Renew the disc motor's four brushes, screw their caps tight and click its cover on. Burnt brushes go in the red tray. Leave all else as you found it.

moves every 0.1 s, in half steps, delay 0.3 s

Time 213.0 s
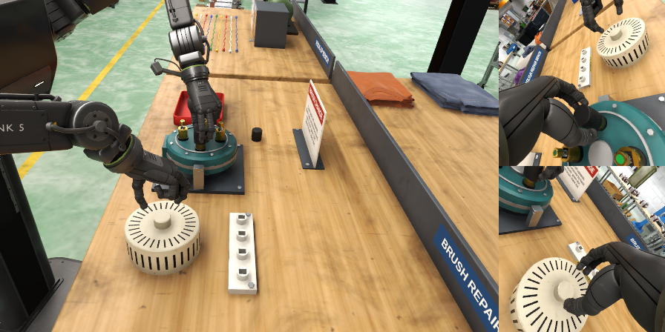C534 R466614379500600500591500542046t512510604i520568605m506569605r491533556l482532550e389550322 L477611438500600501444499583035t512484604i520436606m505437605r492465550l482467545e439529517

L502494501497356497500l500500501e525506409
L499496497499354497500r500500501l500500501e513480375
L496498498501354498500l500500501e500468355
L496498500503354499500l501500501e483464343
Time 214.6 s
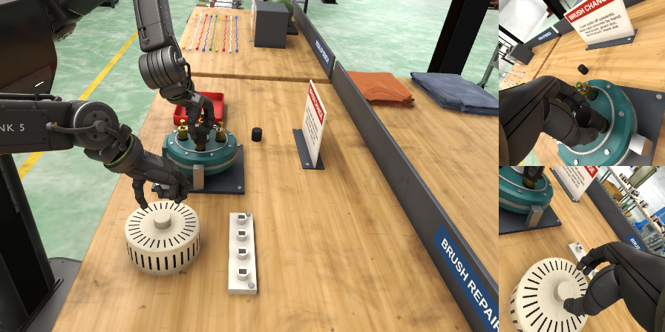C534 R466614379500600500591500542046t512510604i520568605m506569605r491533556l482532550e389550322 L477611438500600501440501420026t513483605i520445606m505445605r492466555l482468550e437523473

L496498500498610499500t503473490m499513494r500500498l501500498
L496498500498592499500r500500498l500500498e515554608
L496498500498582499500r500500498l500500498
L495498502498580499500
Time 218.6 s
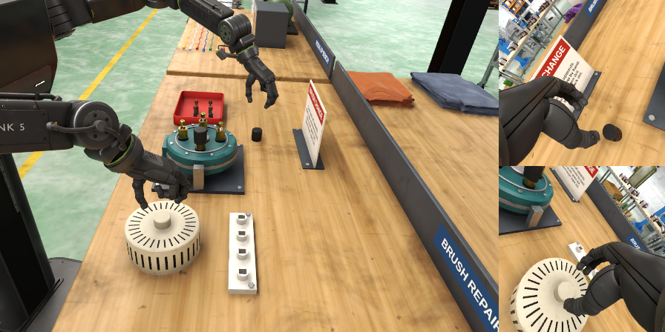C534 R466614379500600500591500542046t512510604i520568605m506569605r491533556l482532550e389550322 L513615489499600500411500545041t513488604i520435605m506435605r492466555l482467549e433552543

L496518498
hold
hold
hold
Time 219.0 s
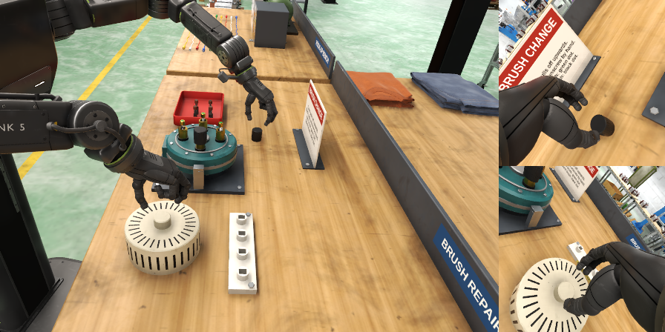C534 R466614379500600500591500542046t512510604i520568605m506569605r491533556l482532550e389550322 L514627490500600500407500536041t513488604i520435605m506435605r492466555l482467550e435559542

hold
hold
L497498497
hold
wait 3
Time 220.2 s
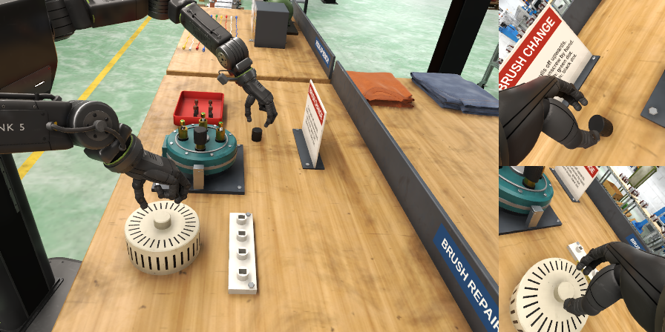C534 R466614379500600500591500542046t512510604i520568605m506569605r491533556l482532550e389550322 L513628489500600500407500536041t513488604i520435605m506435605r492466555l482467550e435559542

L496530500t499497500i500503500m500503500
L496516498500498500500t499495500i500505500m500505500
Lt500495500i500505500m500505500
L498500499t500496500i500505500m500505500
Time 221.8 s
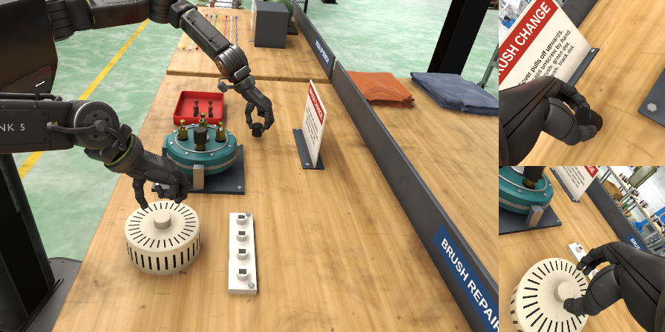C534 R466614379500600500591500542046t512510604i520568605m506569605r491533556l482532550e389550322 L513631490500600500404500529023t513479604i520444605m505444605r492466552l482467548e436562542

L466366447500416500500r500500498l500500498e521426444
L449386420500412500500e529406410
L436414399502414501500e528386375
L425444384502418501500m499514494r500499499l500499499e522376344
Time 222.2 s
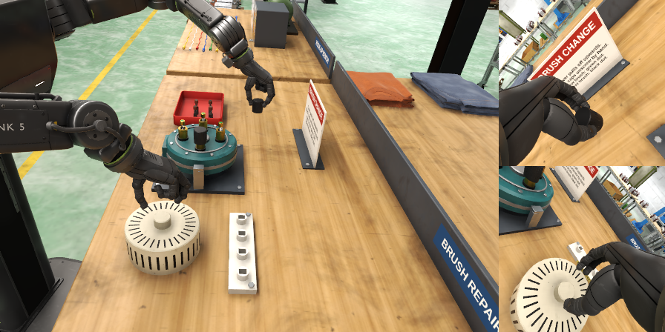C534 R466614379500600500591500542046t512510604i520568605m506569605r491533556l482532550e389550322 L511610487500600499400500493023t513480604i520445605m506444606r492466550l482467545e435552540

L419468377504424502500e508382321
L418484379503430499500e494400313
L423496388503436499500e483426317
L438514409500442500500r500499499l500499499e487460345
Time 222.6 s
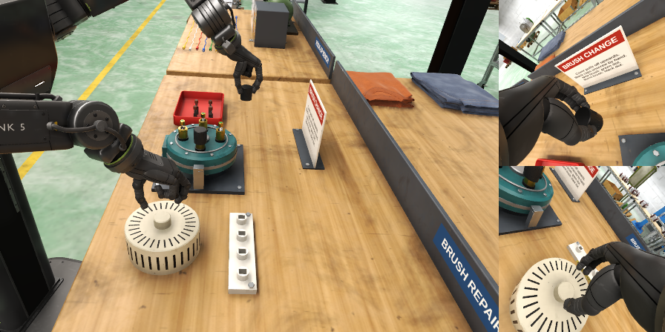C534 R466614379500600500591500542046t512510604i520568605m506569605r491533556l482532550e389550322 L502596470500600499415499447023t513480604i520445605m505444606r492466549l482466544e440535524

L457540437500448500500e500496376
L476556464499456502500e511520411
L486560486499466502500e516532442
L494548498499476502500
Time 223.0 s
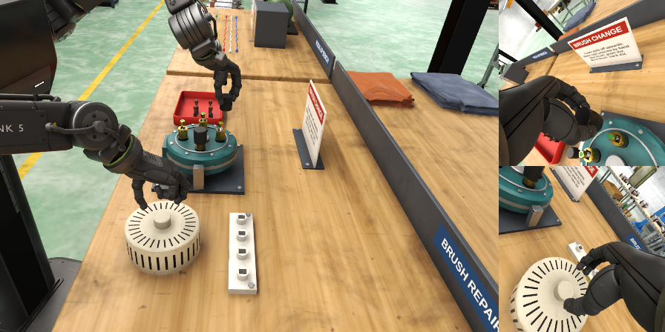C534 R466614378500600500591500542046t512510604i520568605m506569605r491533556l482532550e389550322 L490596452501600500439500420023t513479604i520445605m505444605r492465548l482465543e438521495

L497526503500488500500
L497510501
hold
hold
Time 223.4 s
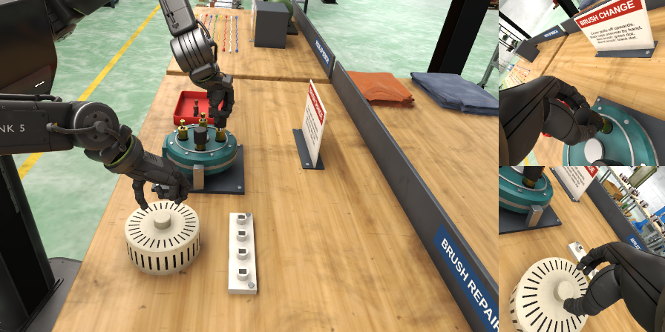C534 R466614379500600500591500542046t512510604i520568605m506569605r491533556l482532550e389550322 L488606449500600500456500410023t513479604i520445605m505444605r492465547l482465543e440524483

hold
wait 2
L498498506
hold
L498500506
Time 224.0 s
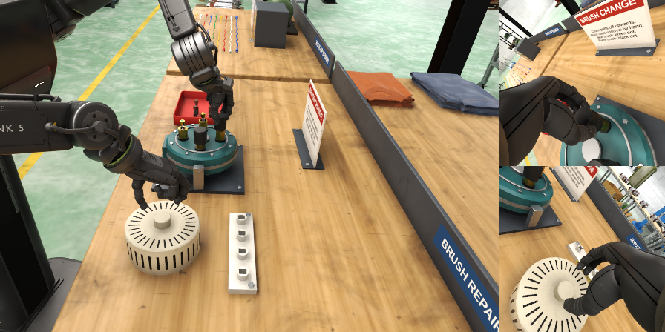C534 R466614379500600500591500542046t512510604i520568605m506569605r491533556l482532550e389550322 L488606449500600500457500410023t513479604i520445605m505444605r492465547l482465543e440525482

hold
L498500504
Lt501474491r499499499
hold
hold
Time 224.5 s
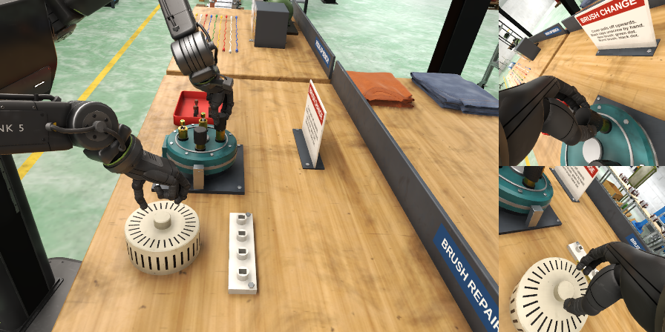C534 R466614379500600500591500542046t512510604i520568605m506569605r491533556l482532550e389550322 L488606449500600500457500410023t513479604i520445605m505444605r492465547l482465543e440525483

L498502504
L500506504
L500510504
L501510503
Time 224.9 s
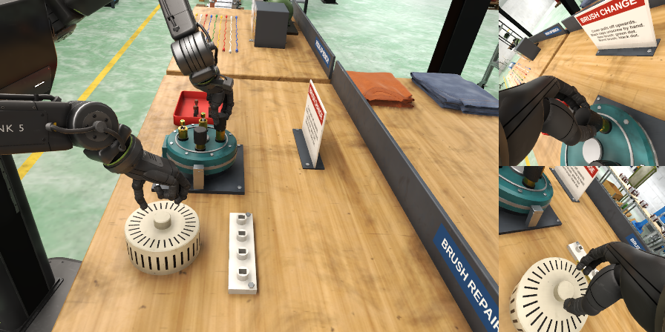C534 R466614379500600500591500542046t512510604i520568605m506569605r491533556l482532550e389550322 L488606449500600500457500410023t512479604i520445605m505444605r491464547l482465543e440525483

L499510502
L499510502
L497512503
L497510503
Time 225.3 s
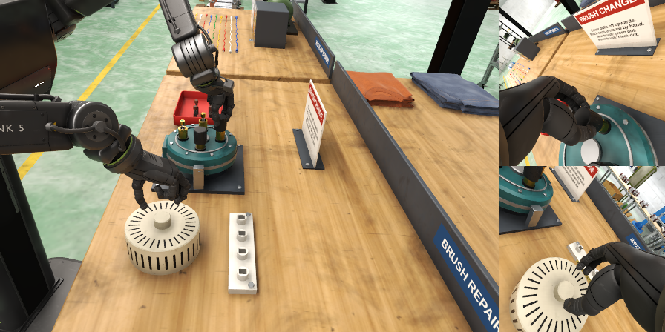C534 R466614379500600500591500542046t512510604i520568605m506569605r491533556l482532550e389550322 L489608450500600500457500410023t512479604i520445605m505444605r491464547l482465543e441526483

hold
L498498504
hold
hold
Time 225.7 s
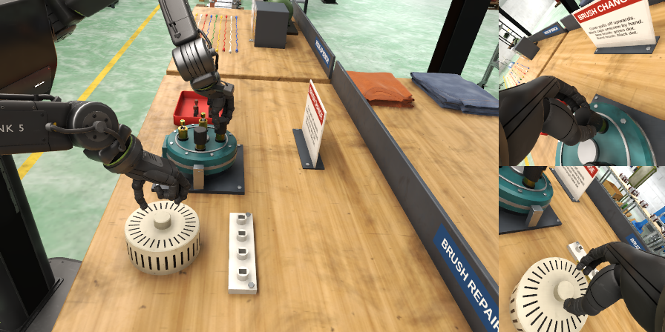C534 R466614379500600500591500542046t512510604i520568605m506569605r491533556l482532550e389550322 L489610449500600500457500410023t512480604i520445605m505444605r491464547l482465543e441527482

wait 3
L497498503
L495496502500508500500
L495496502500546500500
L497498503500590500500e497486568
L497498503500624500500
L495498502497640501500e510522643
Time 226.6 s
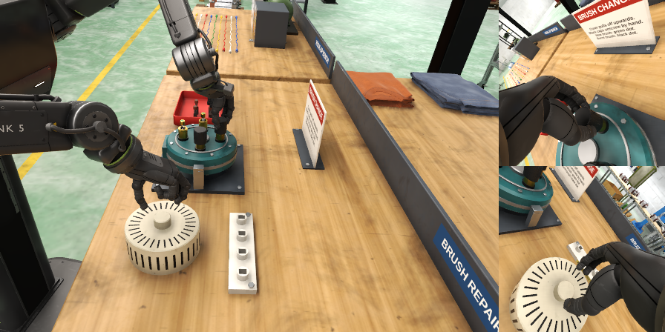C534 R466614379500600500591500542046t512510604i520568605m506569605r491533556l482532550e389550322 L489609449500600500456500410023t512480604i520445605m505444605r491464547l482465543e441527482

L495498502497646501500e517564672
L495498502498646499500e512588678
L497498503498646499500e499598662
L496498505499644497500
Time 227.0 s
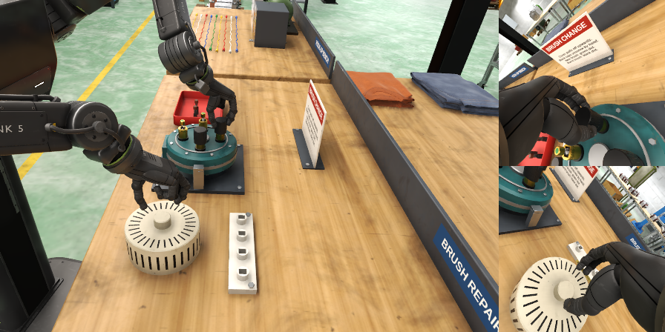C534 R466614378500600500591500542046t512510604i520568605m506569605r491533556l482532550e389550322 L488609449499600501414500450023t513480604i520445605m505444605r491464547l482465543e441525496

L496498505498640499500
L498498506496634498500
L498498504496630498500e501576544
L500498504496628498500
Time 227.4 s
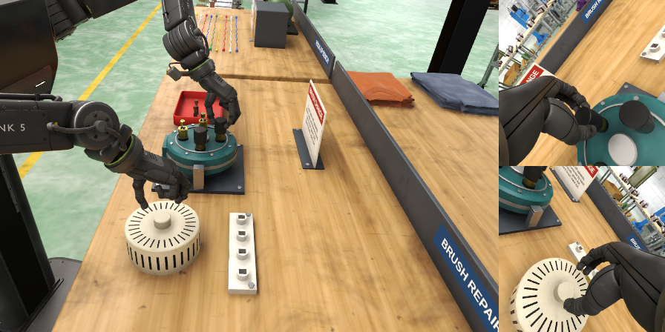C534 R466614379500600500591500542046t512510604i520568605m506569605r491533556l482532550e389550322 L488609449498600501402498520023t513479604i520444605m505444605r491464547l482465543e441538523

L500498504496630498500
L500498504496636500500
L498498504495642502500e542560435
L499498502497646503500
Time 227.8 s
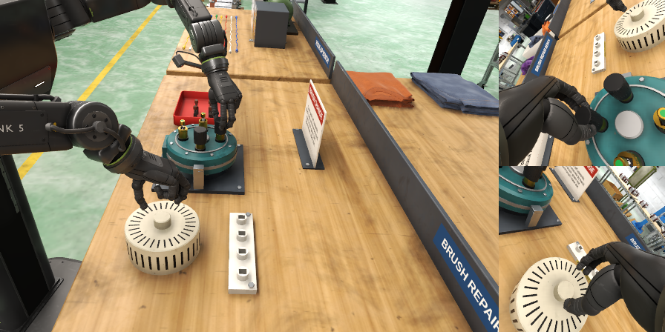C534 R466614379500600500591500542046t512510604i520568605m506569605r491533556l482532550e389550322 L488609449499600502444498583023t513479604i520444605m505443605r491464547l482465543e440549532

L499498502497626503500t499486496i499508498m500508497e542518399
L499498502497582503500t500499500i500501500m500501500
Lt500501500i500499500m500499500e513492458
Lt500501500i500499500m500499500
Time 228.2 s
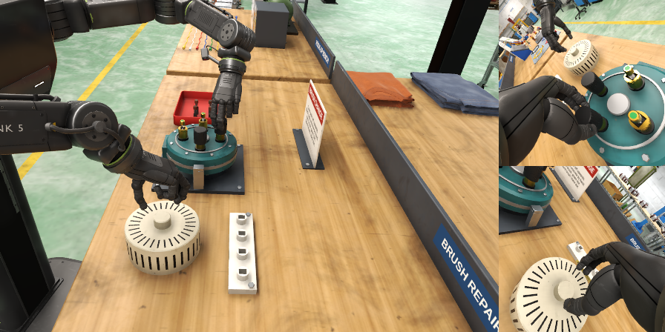C534 R466614379500600500591500542046t512510604i520568605m506569605r491533556l482532550e389550322 L488609449500600502527498596023t513478604i520444605m505443606r491464547l482465543e446560524

L497498503500482500500t499502500i500498500m500498500e496484509
L497500503501438498500t499502500i500498500m500498500
L497498503501394498500t499505499i500495499m500495499r500500501l500500501
L497498503500368500500t499504500i500496500r500502505l500502504
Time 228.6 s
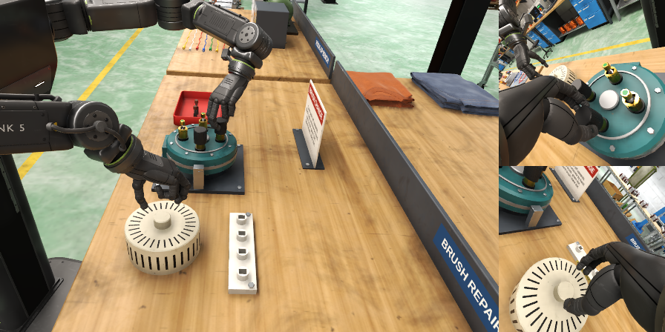C534 R466614379500600500591500542046t512510604i520568605m506569605r491533556l482532550e389550322 L488609449500600500559500581027t514480605i520441606m505441606r491464547l482465543e450560516

L497496501498360499500t499502500i500498500m500498500r500501504l501503504e458442565
L496496498496366498500l500501503
L496496498494374498500r500502503l500500503
L494496498496382498500e478414484
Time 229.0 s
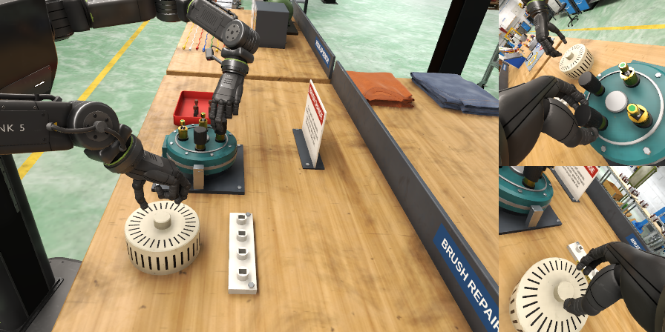C534 R466614379500600500591500542046t512510604i520568605m506569605r491533556l482532550e389550322 L489610450500600502516498599035t513484604i520437605m505437605r491465548l481465544e445556526

L494498498497386501500r500501503e493452480
L496498498498382499500l501500501e510494476
L500496500499372497500
L503494499498360495500r500499501
